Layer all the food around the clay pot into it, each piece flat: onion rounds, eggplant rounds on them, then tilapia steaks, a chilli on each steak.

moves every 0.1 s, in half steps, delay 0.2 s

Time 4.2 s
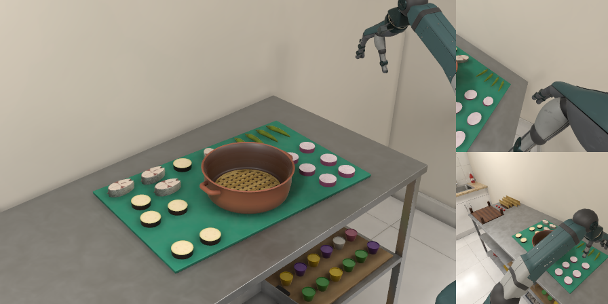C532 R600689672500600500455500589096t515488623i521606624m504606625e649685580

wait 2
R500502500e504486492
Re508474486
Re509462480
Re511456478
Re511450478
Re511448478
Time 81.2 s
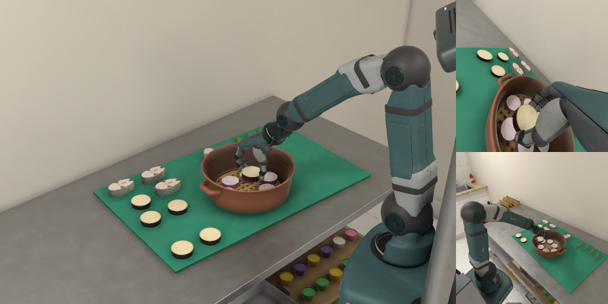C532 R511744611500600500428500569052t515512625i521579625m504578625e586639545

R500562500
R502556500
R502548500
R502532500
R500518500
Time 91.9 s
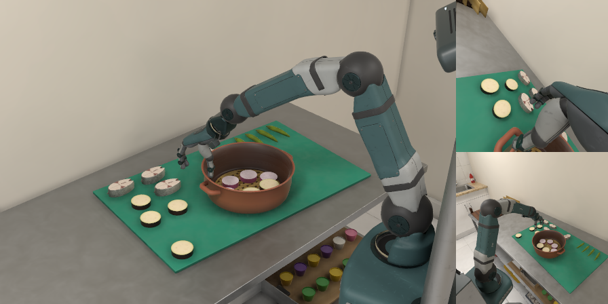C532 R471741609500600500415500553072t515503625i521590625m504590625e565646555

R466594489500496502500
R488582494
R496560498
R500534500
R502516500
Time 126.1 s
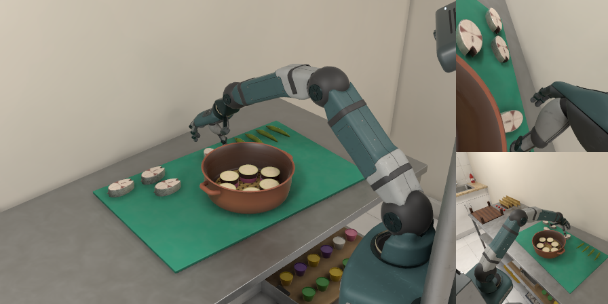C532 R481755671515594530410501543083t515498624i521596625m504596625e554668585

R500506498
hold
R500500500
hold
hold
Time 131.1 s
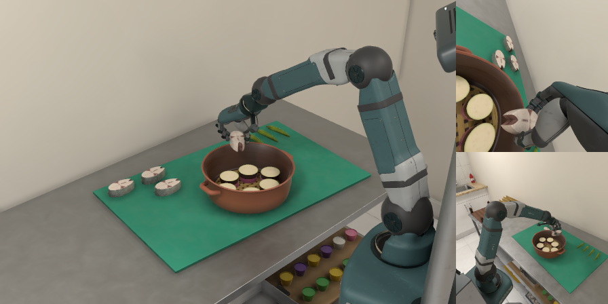C532 R500738647513594531409499542046t515509625i521567626m504573625e573646562

R508510492
hold
hold
R500518500
R500536500
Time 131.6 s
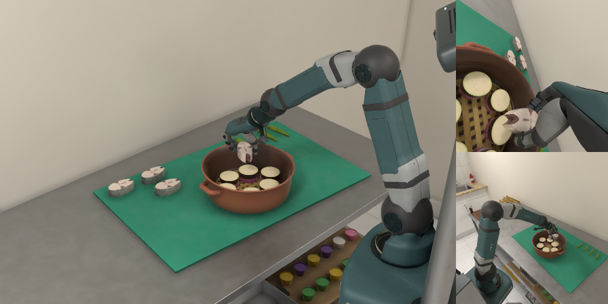C532 R505743640514594531409500542046t515509625i521567626m504573625e575644560

R500548500
R500548500
R502544500
R500534500
R500522500
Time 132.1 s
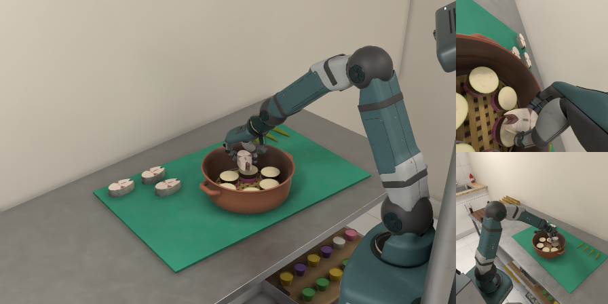C532 R505752640514594530409500542046t515509625i521567626m504573625e572647563

R500512500
hold
R500502500500500500500
hold
hold
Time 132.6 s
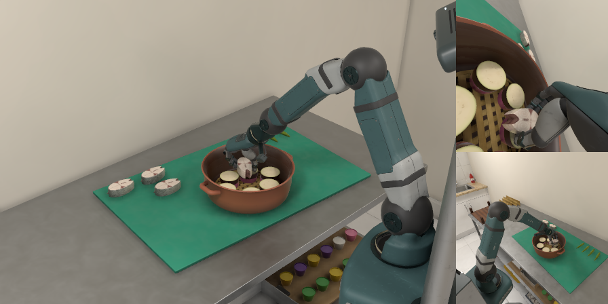C532 R505757640514594530409500542046t515509625i521567626m504573625e570648566

R500500500t500506500i500497499m500500499
R500496500t500502500i500507500m500507500
R500490500t500496500i500518500m500515500
R500484500t500494499i500520499m500516500
R500474500t500494500i500515499
R498460500
R482442497500496500500m500501500
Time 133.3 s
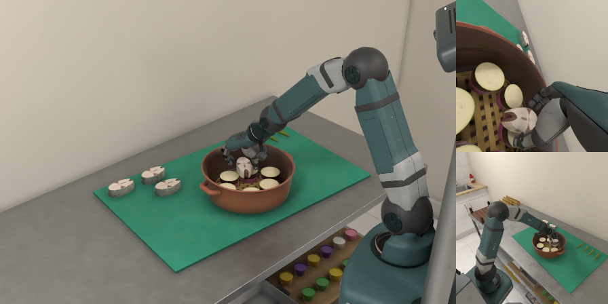C532 R506755640514594530409500542067t515505624i521586626m504588625e570648565

R462430491500494502500
R436436486494498506500
R419454485488504510500
R419474485482512513500
R434488486481520517500
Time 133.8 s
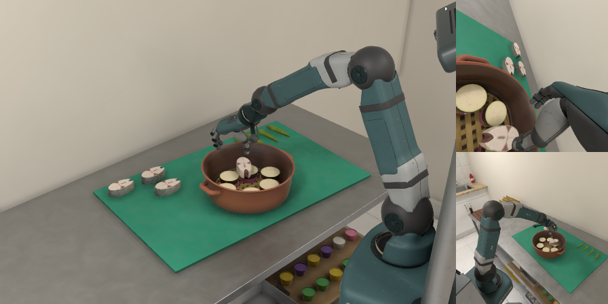C532 R496740638511595529409499540072t515503625i521590625m504590625e572645560

R446494490481524519500
R452498492481526519500
R454502492479526517500
R456504491479526517500
R456504491481526517500
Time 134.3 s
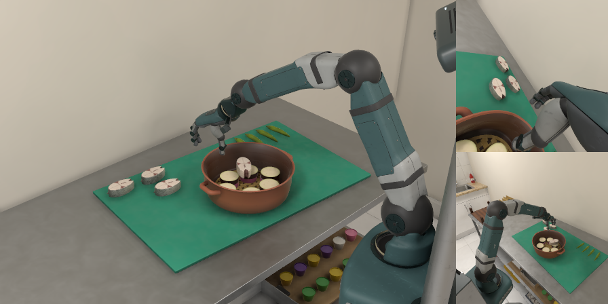C532 R482738636502599513417495555072t515503625i521590625m504590625e566649563

R456508491481526517500
R452512492480526515500
R446518490478524515500
R432532486480520515500
R423546485484514513500
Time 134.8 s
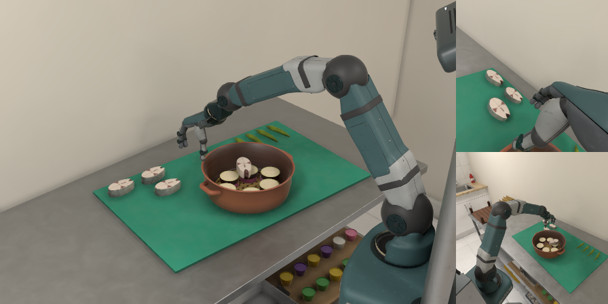C532 R468740633488599494434497575072t515503625i521590625m504590625e560653566

R425564484
R442574488496498504500
R464568491
R484554497
R498532498
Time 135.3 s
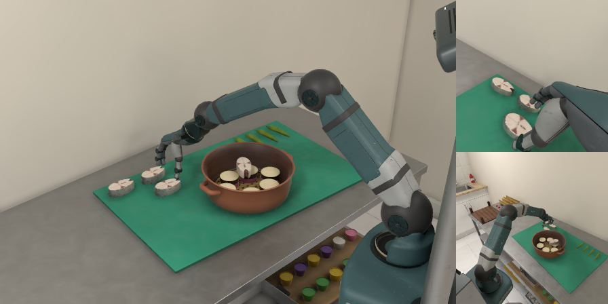C532 R451754629481597485440500580072t515503625i521590625m504590625e547663570

R500516500
hold
hold
hold
hold
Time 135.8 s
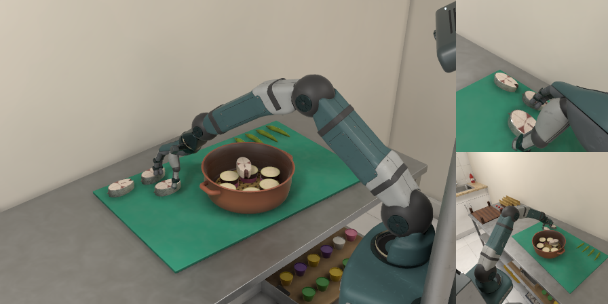C532 R450761629480597485440500580072t515503625i521590625m504590625e544667572

hold
R500514500t500503500i500495500m500495500
R500528500
R500536500t500503500i500495500m500495500
R500532500t500503500i500495500m500495500
R500522500t500503500i500495500m500495500
Rt500503500i500495500m500495500
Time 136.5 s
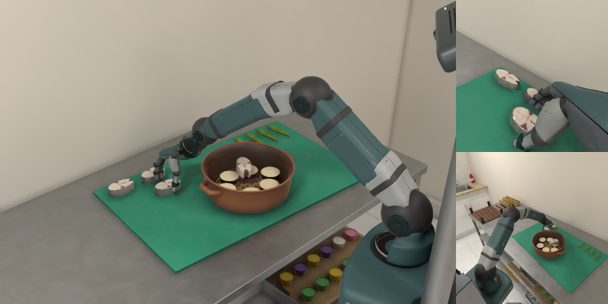C532 R450764629480597485440500580066t515505625i521586625m504586625e542669573

Rt500503500i500495500m500495500
Rt500503500i500495500m500495500
Rt500504500i500495500m500495500
Rt500504500i500495500m500495500
Rt500504500i500495500m500495500
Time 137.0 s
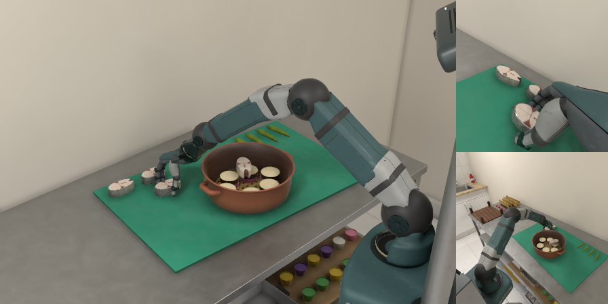C532 R450768629480597485440500580053t515510625i521578625m504578625e542670573

Rt500505500i500495500m500495500
Rt500505500i500495500m500495500
Rt500505500i500495500m500495500
Rt500506500i500494500m500494500
Rt500502500i500494500m500494500
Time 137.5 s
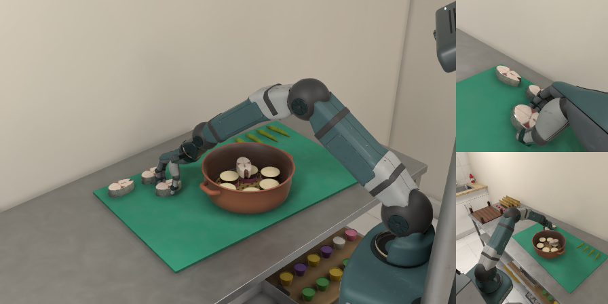C532 R450768629480597485440500580041t515515625i521570626m504570626e542670573

Ri500493499m500493499
Ri500492499m500498499
Ri500492499
Rt500506499i500497499m500497499
Rt500509499i499495498m500496499
Rm500496499
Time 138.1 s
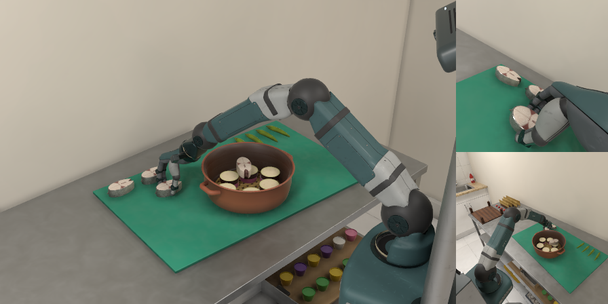C532 R450768629480597485440500580040t515512625i522566626m504567626e542670573

hold
R502494500i500495499
R502486500
R500472500
R502456500
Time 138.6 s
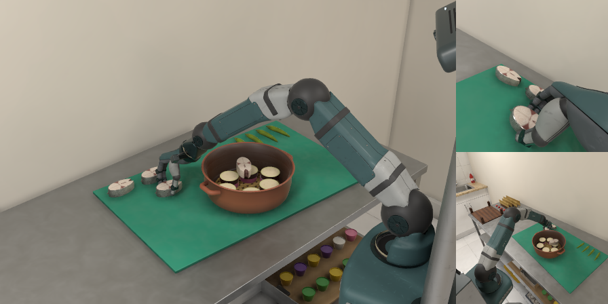C532 R450767629480597485440500580039t515513625i521566626m504567626e542670573

R512432498
R526412495500502500500
R548404490
R568412486500504498500
R585428481500506498500
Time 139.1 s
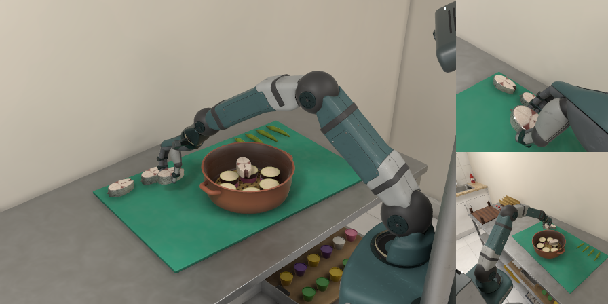C532 R452754628480597486440500580039t515513625i521566626m504567626e547663570

R595444477500508500500
R605462477500508500500
R609476476498510498500
R613490474498510498500
R613500474500510498500
